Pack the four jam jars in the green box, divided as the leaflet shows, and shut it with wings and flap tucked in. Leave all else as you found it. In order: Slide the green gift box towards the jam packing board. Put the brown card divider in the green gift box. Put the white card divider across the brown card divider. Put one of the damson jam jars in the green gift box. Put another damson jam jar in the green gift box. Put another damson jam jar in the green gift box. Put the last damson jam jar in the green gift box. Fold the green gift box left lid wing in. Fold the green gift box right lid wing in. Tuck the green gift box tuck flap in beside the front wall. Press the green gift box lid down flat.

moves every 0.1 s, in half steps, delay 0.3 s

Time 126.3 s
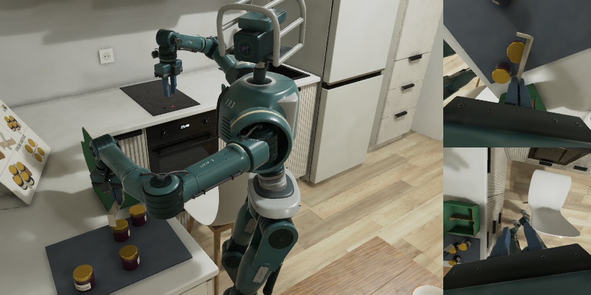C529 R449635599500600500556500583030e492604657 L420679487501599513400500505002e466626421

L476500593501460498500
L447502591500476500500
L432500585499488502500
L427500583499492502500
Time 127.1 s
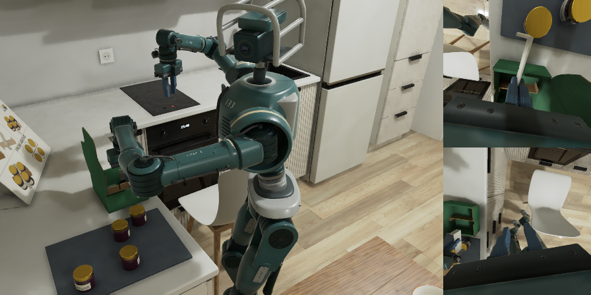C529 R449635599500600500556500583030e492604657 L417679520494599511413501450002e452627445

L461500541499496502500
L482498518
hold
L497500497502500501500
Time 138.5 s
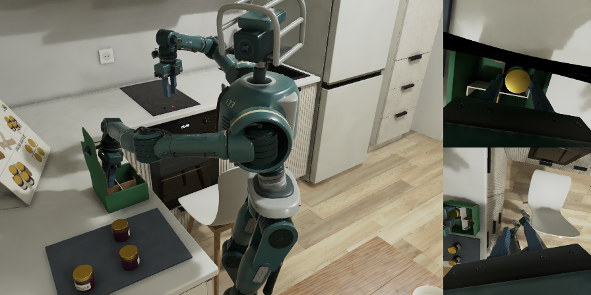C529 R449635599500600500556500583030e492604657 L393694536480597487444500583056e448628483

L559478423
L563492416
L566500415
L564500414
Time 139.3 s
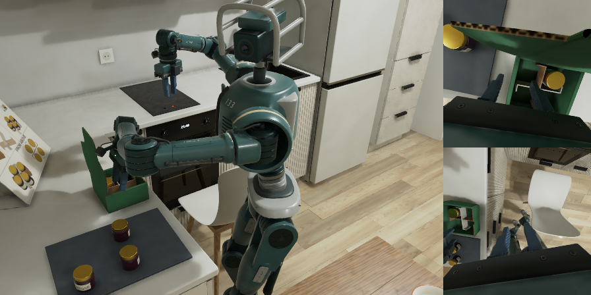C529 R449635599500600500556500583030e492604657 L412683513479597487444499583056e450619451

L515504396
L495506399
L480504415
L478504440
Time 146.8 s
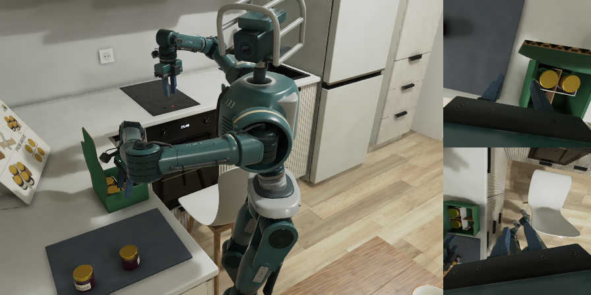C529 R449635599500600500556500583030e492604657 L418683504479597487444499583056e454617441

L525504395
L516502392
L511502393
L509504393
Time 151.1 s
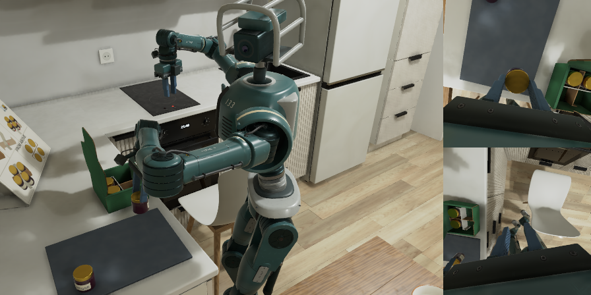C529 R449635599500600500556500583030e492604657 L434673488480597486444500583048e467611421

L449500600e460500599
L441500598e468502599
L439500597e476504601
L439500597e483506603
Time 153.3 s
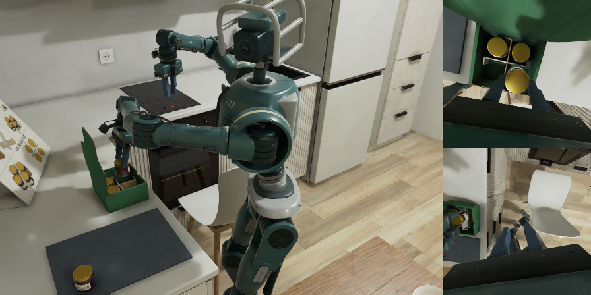C529 R449635599500600500556500583030e492604657 L407679544480597486444500583048e448617483

L502538501
L500526500
L500512500
hold
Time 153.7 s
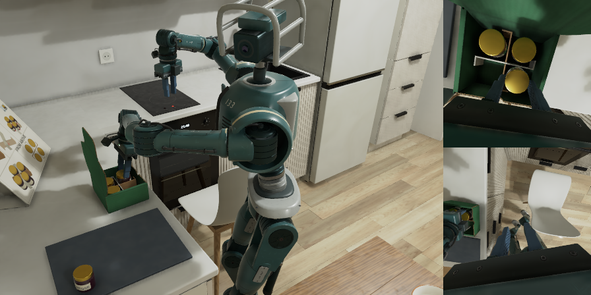C529 R449635599500600500556500583030e492604657 L406691544480597486444500583048e448623484

hold
L500504500500500500510
L500504500500500500508
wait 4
L500496500
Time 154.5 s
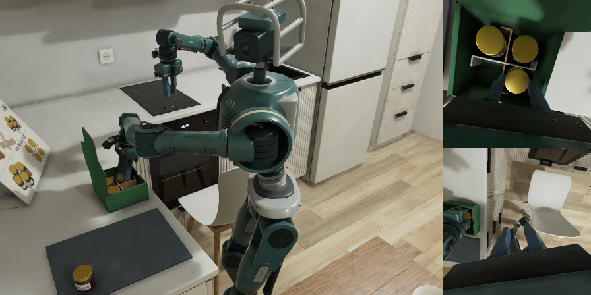C529 R449635599500600500556500583030e492604657 L406693544480597486444500583048e448625485

L501472498
L504450493
L520448466
L541462437
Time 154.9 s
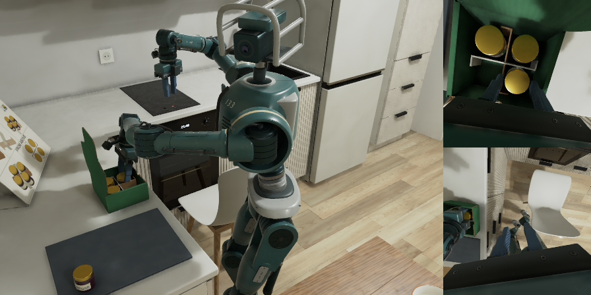C529 R449635599500600500556500583030e492604657 L407694544480597486444500583056e448625485

L552480417501500498500
L558492410
L561500407
L561500407
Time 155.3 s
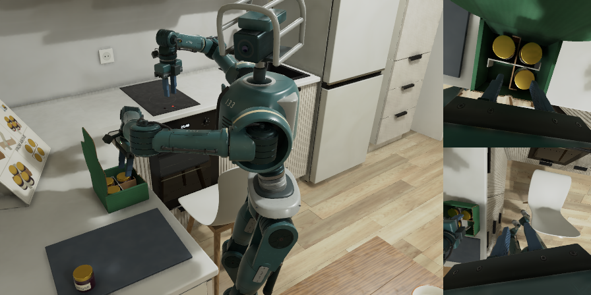C529 R449635599500600500556500583030e492604657 L411685538479597486444500583056e447619475

L560500407
L556502406
L547502401
L531502397
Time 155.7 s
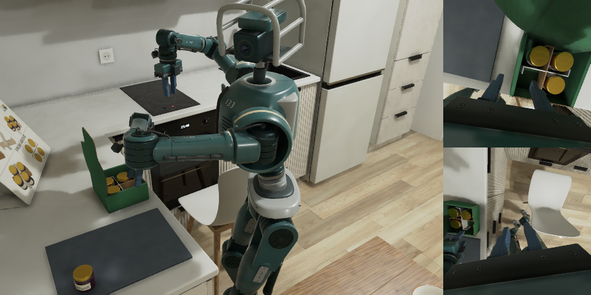C529 R449635599500600500556500583030e492604657 L423683519479597487444499583056e449616454

L509502393
L491502392
L474502395
L462502400
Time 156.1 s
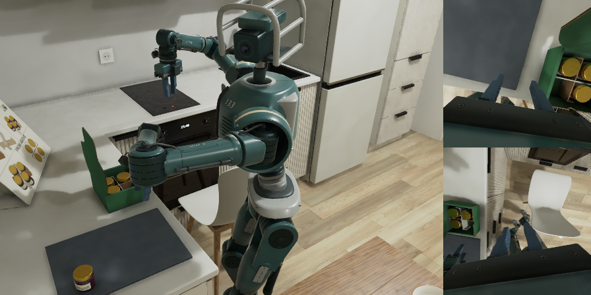C529 R449635599500600500556500583030e492604657 L432684499479597487444499583056e457615434

L453504402e553498446
L453504402499500502500e547494459
L453502402e543500464
L453502402
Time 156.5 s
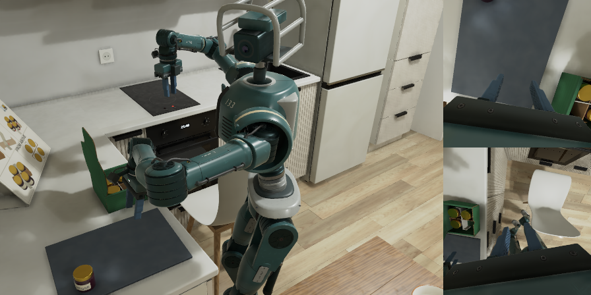C529 R449635599500600500556500583030e492604657 L428684477480597487444500583056e470615417

L451502401
L453504402
L453502402
L454502404
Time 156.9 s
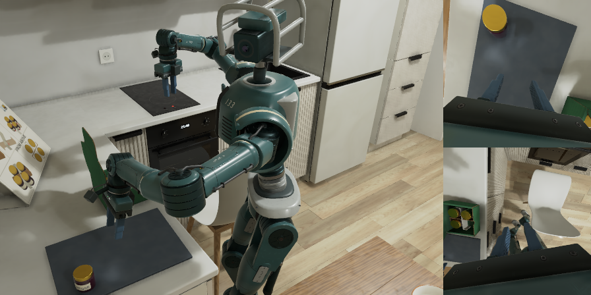C529 R449635599500600500556500583030e492604657 L418684456480597487444499583056e479615409

L461500418
L471500440
L484500467
L495500488
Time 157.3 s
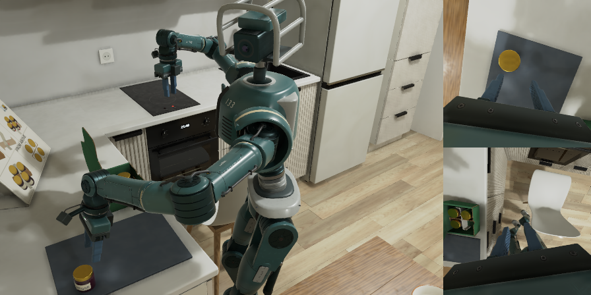C529 R449635599500600500556500583030e492604657 L409685435480597487444500583056e484617406

hold
hold
hold
hold
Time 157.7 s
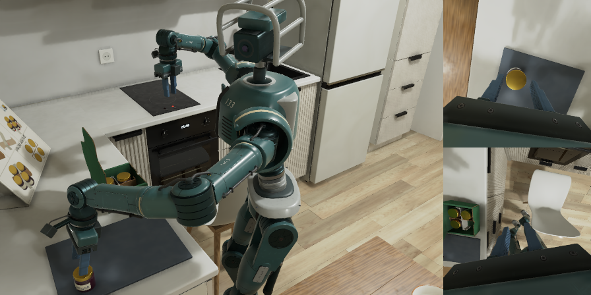C529 R449635599500600500556500583030e492604657 L405685427480597487444500583056e484618406

hold
L503516503498500499508
L505530505
L505536505
L501532502
L502520501e499500502
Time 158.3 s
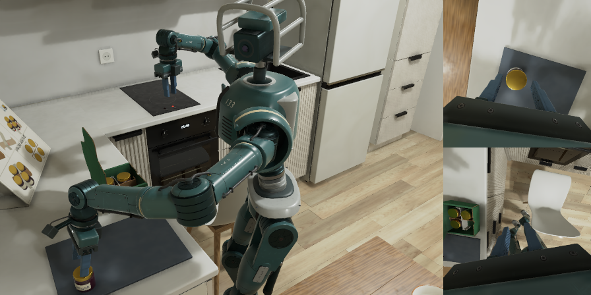C529 R449635599500600500556500583030e492604657 L406687427480597486444500583064e484618406

hold
L500500500
hold
L500500500500500500460
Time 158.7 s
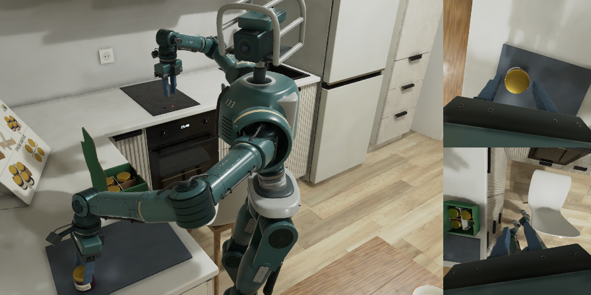C529 R449635599500600500556500583030e492604657 L406692428480597486444501583064e483620406

L500500500499500502460
L500500500499500502460
L500500500500500500460
L500500500500500500490
L500500500500500500490
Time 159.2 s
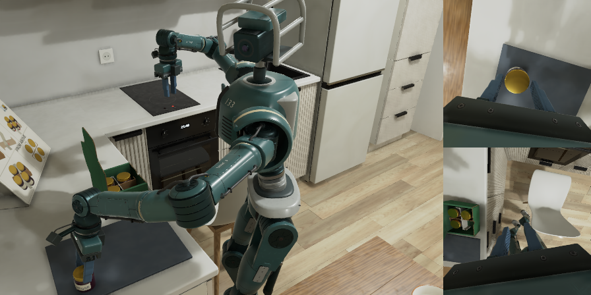C529 R449635599500600500556500583030e492604657 L406692428480597486444500583053e483619406

L500496500500500500490
L500472500
L499442502
L504416509
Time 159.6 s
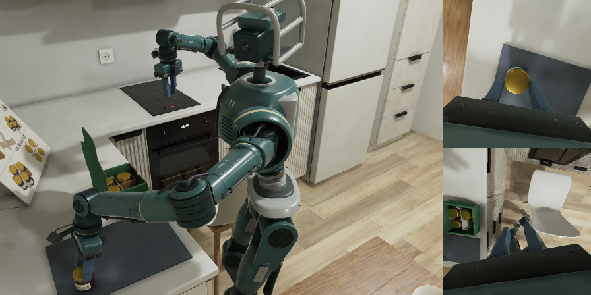C529 R449635599500600500556500583030e492604657 L406692428480597486444500583048e484619406

L510408524
L523430552
L537464581
L545488598501502498500e484482512
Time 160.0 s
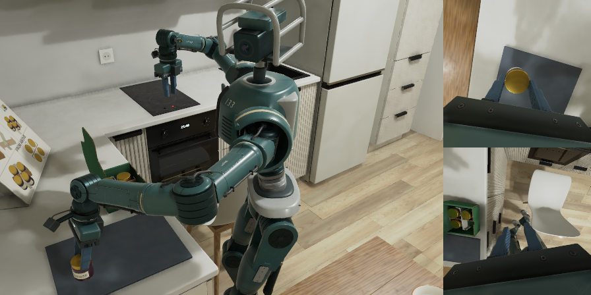C529 R449635599500600500556500583030e492604657 L406680429479597486444500583048e485616405

L546496602
L545500600
L545500600
L547500600
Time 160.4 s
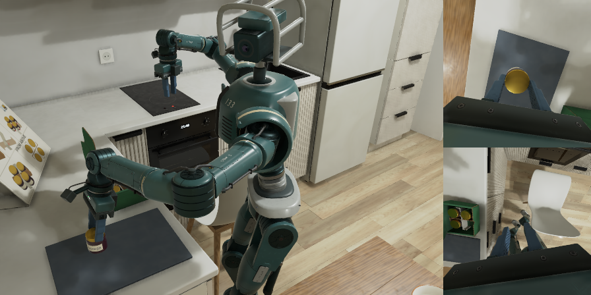C529 R449635599500600500556500583030e492604657 L414673446480597486445500583048e484612406

L547500600
L546500602
L544500602e447484554
L537500604
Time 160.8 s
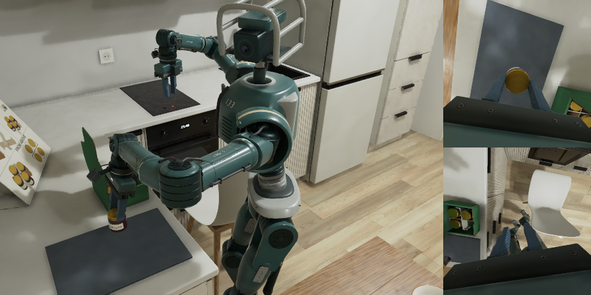C529 R449635599500600500556500583030e492604657 L423673467479597486445500583048e477611411

L525498605
L507500608
L489500607
L469500603
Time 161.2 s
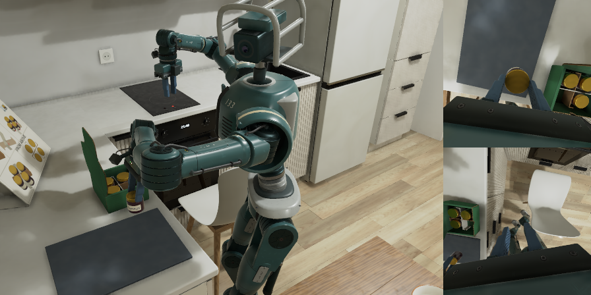C529 R449635599500600500556500583030e492604657 L431673488479597486445500583048e466608423

L457502600500498500500
L450502598
L447500591502500501500
L454500576
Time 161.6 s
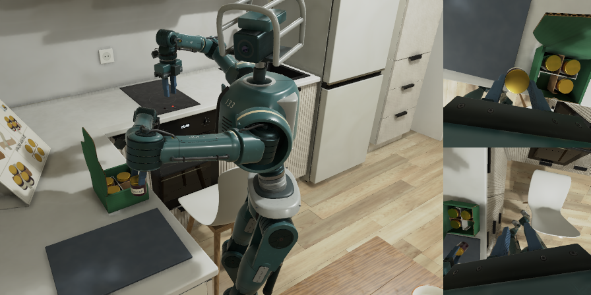C529 R449635599500600500556500583030e492604657 L428673510480597486445501583048e454608442

L462500560
L478498533
hold
hold
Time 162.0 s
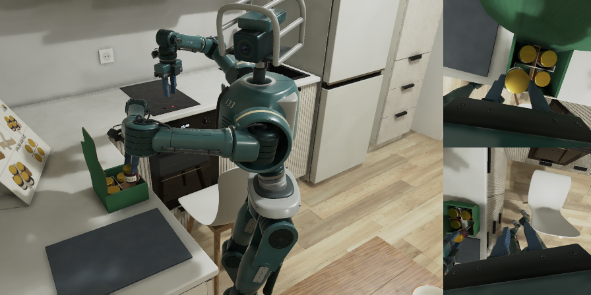C529 R449635599500600500556500583030e492604657 L418674528480597486444501583048e448610462

hold
hold
hold
hold
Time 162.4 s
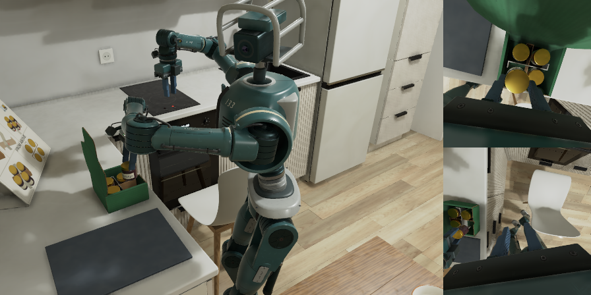C529 R449635599500600500556500583030e492604657 L416673531480597487444500583048e448611467

L496522499
L494546498
L496562499
L498562499
L500558500
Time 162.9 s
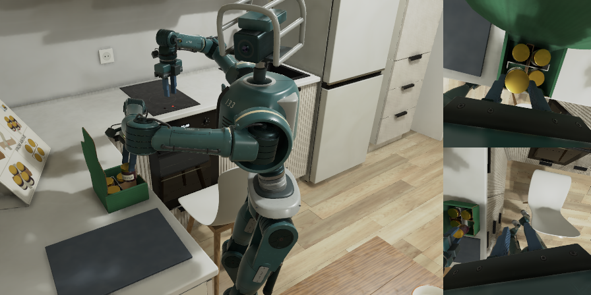C529 R449635599500600500556500583030e492604657 L416676531480597486444500583048e448612467

L502552501
L502538501
L500526500
L500512500
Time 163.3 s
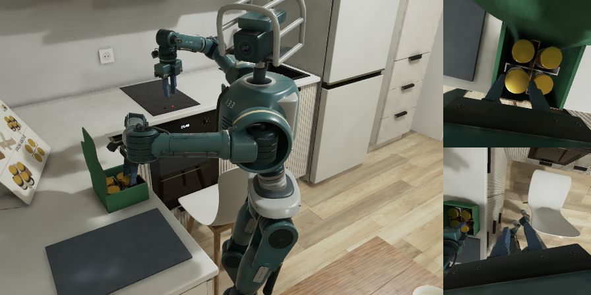C529 R449635599500600500556500583030e492604657 L415689531480597486444500583048e447619468

hold
hold
L500502500500500500510
L500502500500500500508
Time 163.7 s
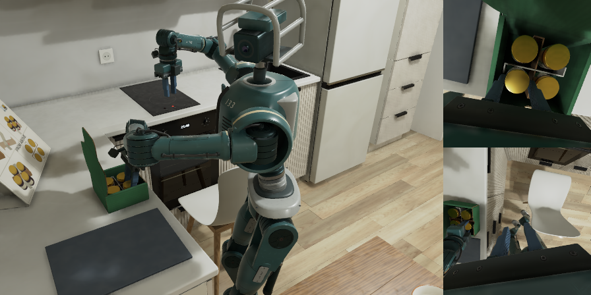C529 R449635599500600500556500583030e492604657 L415694531479597486444500583048e447622468

hold
hold
L500486500
L500458500
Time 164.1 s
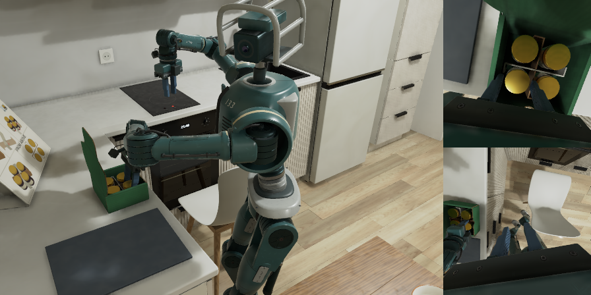C529 R449635599500600500556500583030e492604657 L415694531479597486444500583056e447622468

L498438499
L500434500
L500450500
L500474500
hold
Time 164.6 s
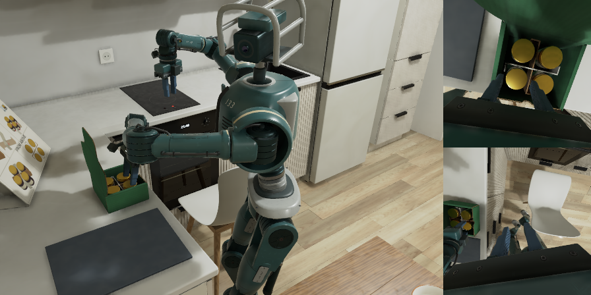C529 R449635599500600500556500583030e492604657 L415687531479597486444500583056e447618467

hold
hold
B500500505
B499500518
B498499536
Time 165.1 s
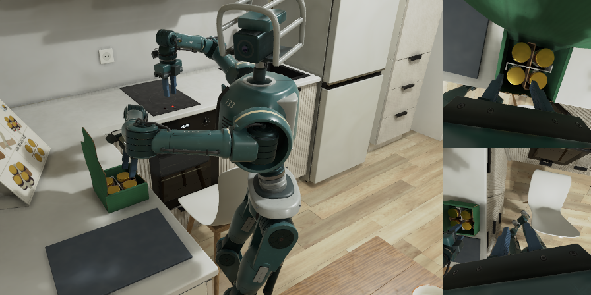C529 R449635599500600500556500583030e492604657 L415680531480597487444500583056e447615467

B498499552
B498498561
B497498563
B497499556
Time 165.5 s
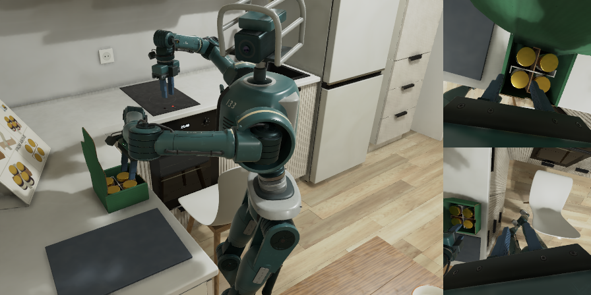C529 R446635595500600500551500586030e486604654 L416680525480597485440500580056e451615463

B498499543
B499500524
hold
hold
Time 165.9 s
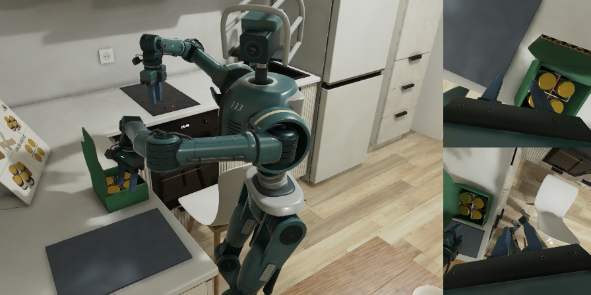C529 R437635579500600500536500593030e466604645 L419680505483597482427500568056e465615450

hold
hold
hold
R476506491499508498500 L503482503506482500474
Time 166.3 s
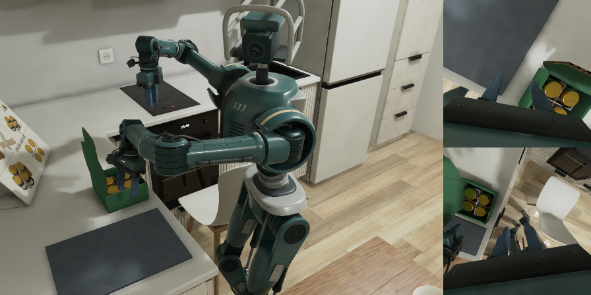C529 R435635575500600500532500595030e462604641 L421680500484597482424500565056e469615447

R447512481497516497500 L507464506513464499500
R423520472495524495500 L507452506517450499500
R407524468495528495500 L507450506519444497500
R402526466495530495500 L509446507519442497500
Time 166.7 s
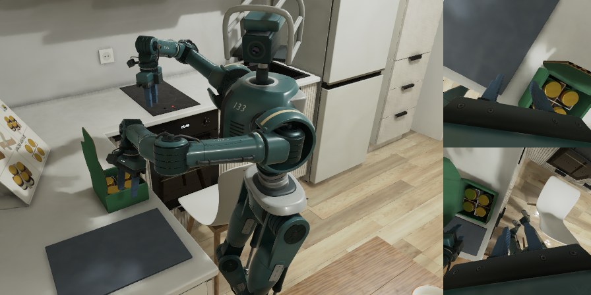C529 R434635575500600500534500594030e461604641 L421679500485597482421499562055e469614447

R400524465495532495500e455490446 L506446508519444497500
R400524465495532495500 L502448507519444497500
R398524463495530495500 L495450503519442497500
R399528461495530495500 L484456500521442498500
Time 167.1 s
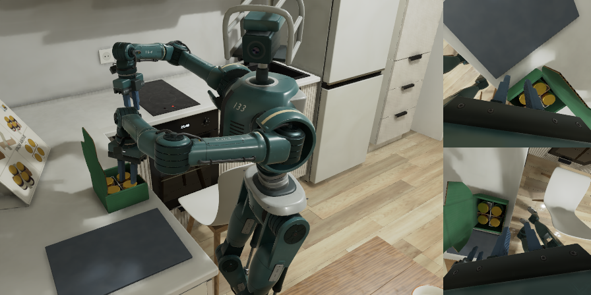C529 R416640568504600496551501586030e452603632 L423668502491599491404493527030e470611444

R399528459495530496500 L470460496521442498500
R404530456495528496500 L448470485519446497500
R409530454495524496500 L431478479517450499500
R423528457497520497500 L431490479513460499500
